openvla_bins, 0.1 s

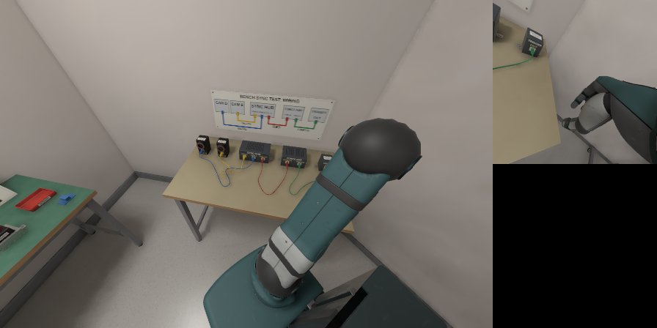R 479 165 744, 4 69 72, 81 -44 38, 15, tips 15 26 125, 15 68 125, 7 43 74. Base. Head -32 44. Camera 810, 0 -71 -70

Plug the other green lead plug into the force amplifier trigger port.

done
